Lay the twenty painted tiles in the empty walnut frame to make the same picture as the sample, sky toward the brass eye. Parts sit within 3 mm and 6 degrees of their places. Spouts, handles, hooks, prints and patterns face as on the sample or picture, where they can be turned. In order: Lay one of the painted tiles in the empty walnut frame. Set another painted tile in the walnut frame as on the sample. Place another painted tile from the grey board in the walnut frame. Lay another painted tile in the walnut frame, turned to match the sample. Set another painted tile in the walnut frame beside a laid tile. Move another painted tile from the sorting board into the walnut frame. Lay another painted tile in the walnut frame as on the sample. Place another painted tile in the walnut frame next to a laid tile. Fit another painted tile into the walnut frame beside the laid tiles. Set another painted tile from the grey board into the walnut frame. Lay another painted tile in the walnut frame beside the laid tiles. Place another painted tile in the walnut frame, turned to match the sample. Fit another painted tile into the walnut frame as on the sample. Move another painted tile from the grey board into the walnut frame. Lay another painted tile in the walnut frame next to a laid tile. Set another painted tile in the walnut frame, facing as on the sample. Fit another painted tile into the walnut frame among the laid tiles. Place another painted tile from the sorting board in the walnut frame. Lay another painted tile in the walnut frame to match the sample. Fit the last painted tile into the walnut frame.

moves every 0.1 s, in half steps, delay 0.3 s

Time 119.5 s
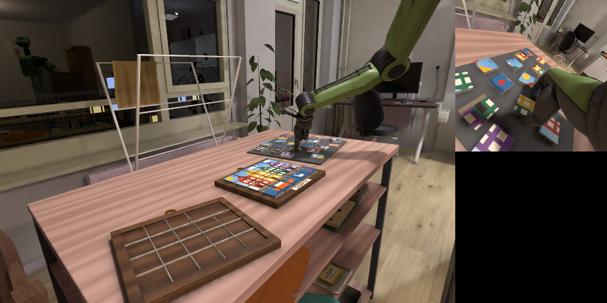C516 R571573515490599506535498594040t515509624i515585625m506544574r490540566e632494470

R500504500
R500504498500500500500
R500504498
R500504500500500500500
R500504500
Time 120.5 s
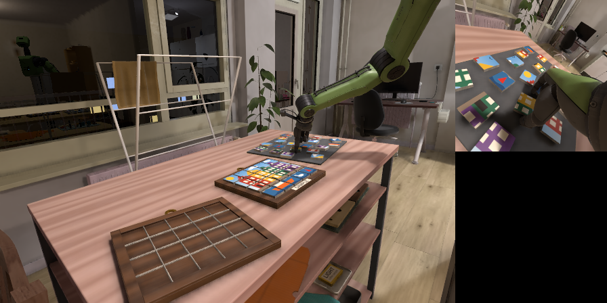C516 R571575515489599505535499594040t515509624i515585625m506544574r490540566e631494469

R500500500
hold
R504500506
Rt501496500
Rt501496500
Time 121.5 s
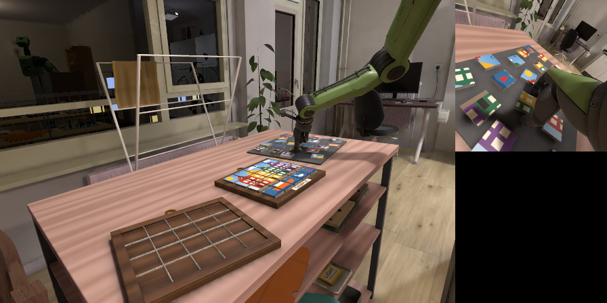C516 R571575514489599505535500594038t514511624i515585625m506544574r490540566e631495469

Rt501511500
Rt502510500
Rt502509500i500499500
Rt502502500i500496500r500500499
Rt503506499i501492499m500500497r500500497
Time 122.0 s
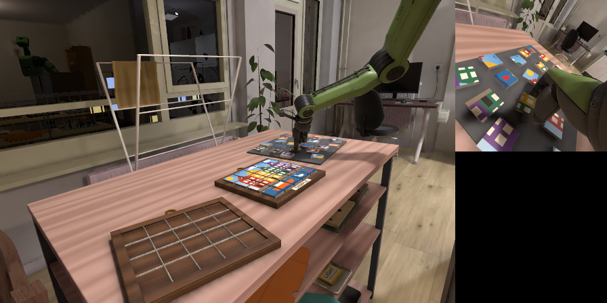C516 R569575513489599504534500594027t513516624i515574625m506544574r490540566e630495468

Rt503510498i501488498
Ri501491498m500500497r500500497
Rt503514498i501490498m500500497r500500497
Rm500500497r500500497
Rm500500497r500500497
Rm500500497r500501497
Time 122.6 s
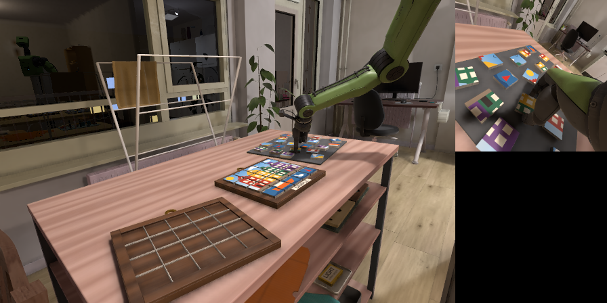C516 R570575513489599504534500594027t513515624i516570625m506544571r490540562e630495468

R504498506
R504490506m500500497r500501498
R504478506504500500500
R502464506506498500500
R502456504508496499500t500513498i501489498m500501498r500501499
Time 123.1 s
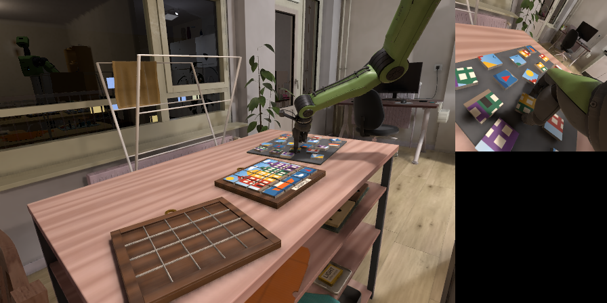C516 R570575513490599504534500594026t514516624i516571625m506544566r490541558e631495469

R503462510508488499500
R503476518506478500500
R504486526506470502500
R504490526504466502500
R506492524504464502500
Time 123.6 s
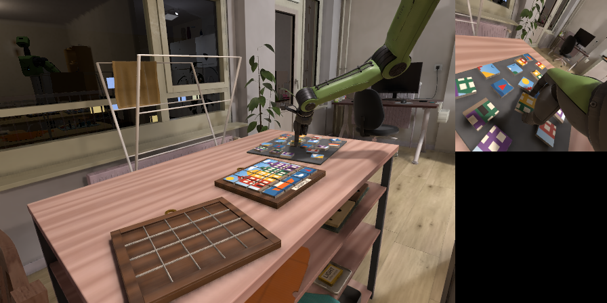C516 R571566516490599509528494596026t514517624i515571625m506545563r490542556e636490474

R506494522504462502500
R503494520502462500500
R503494520502462500500
R503496520502464500500
R505496520500464500500
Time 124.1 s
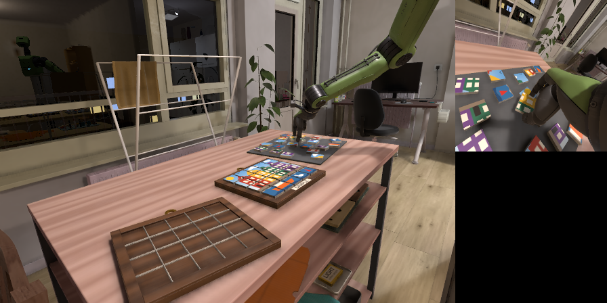C516 R572564522485599509496491599026t513517624i515571625m506545563r490542556e643481481

R505498518500462500500
R507498518500462500500
R509498517500464500500
R513500515500464498500
R515502513500464500500
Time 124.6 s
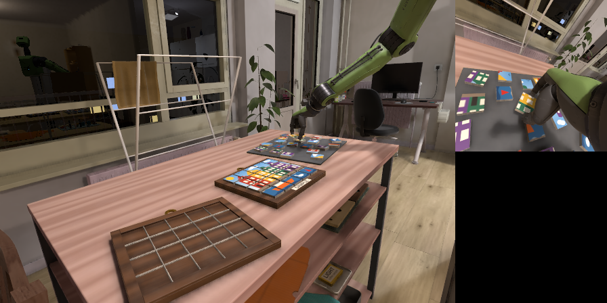C516 R573563527484599504463490592026t513517624i515571625m506545563r490542556e646472486

R519504511500464500500
R523502508500464500500
R527502506500468500500
R522502502498476500500
R516502501500486500500
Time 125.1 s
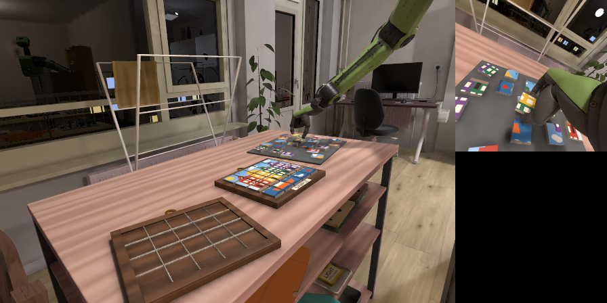C516 R577564531484599499434490575026t513517624i515571625m506545563r490542556e648467489

R508500499500494500500
R502500500500498500500
hold
hold
hold
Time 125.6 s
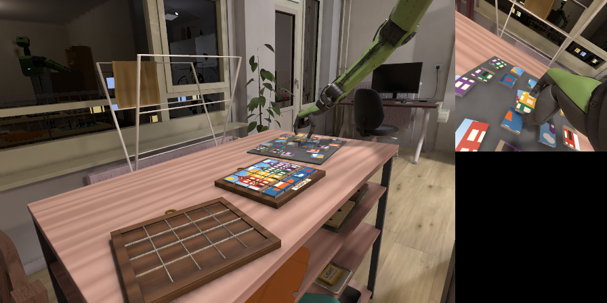C516 R581564531484599496423491564026t513517624i515571625m506545563r490542556e648466489

hold
R500498498
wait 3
B500500504
B500500515
B500500531
R496498496 B500500547
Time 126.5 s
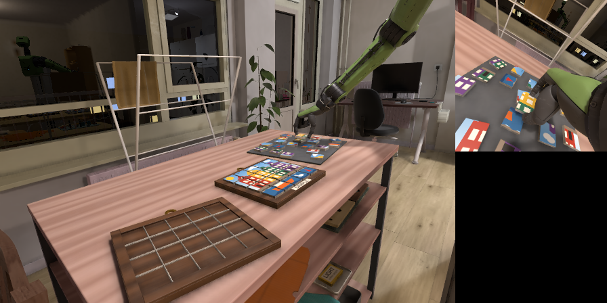C516 R581564531484599496423491564026t513517624i515571625m506545563r490542556e648466489

B500500560
B500500568
B500500572
R500498498 B500500571
B500500566
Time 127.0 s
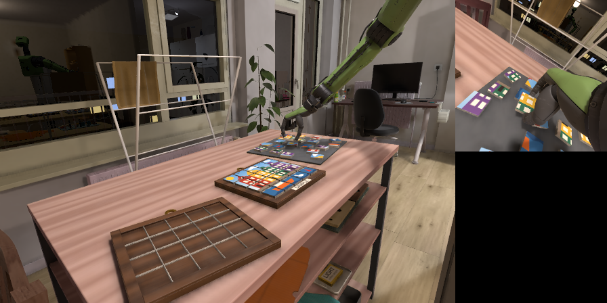C516 R558564520485599493415491551026t513517624i515571625m506545563r490542556e628466489

B500500557
R502500502 B500500544
B500500529
B500500513
R504500504 B500500503
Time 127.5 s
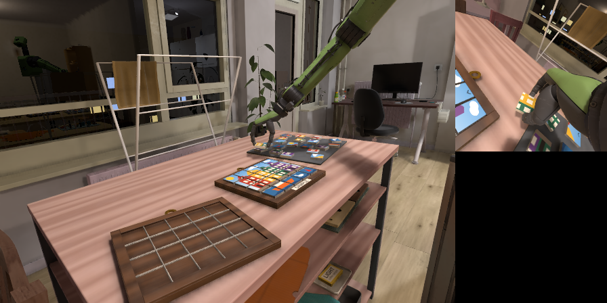C516 R526564496487599490405491530026t513517624i515571625m506545563r490542556e602466483

B500500501
R500500500 B500500503
B500500505
B500500507
B500500509
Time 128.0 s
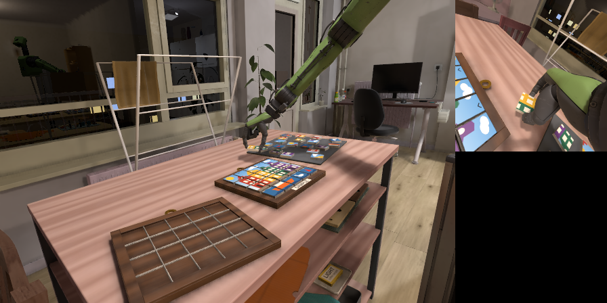C516 R522564492488599489404491526026t513517624i515571625m506545563r490542556e600466482

B500500510
B500500511
B500500512
B500500513
B500500514
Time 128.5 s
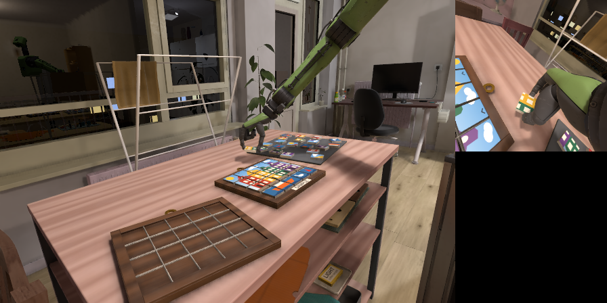C516 R518564488488599489403491523026t513517624i515571625m506545563r490542556e596466480

B500500516
B500500517
B500500517
B500500517
B500500517
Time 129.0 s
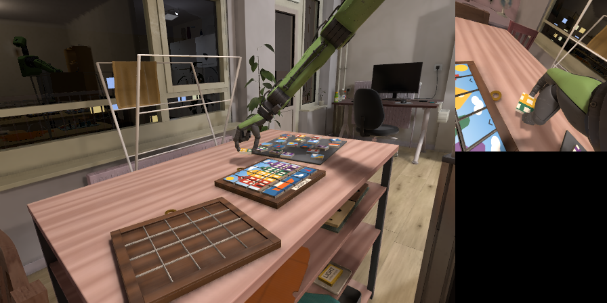C516 R512564481489599488402491518026t513517624i515571625m506545563r490542556e590466478

Rt500512499i501488497r500501499 B500500518
B500500518
B500500518
B500500518
B500500518
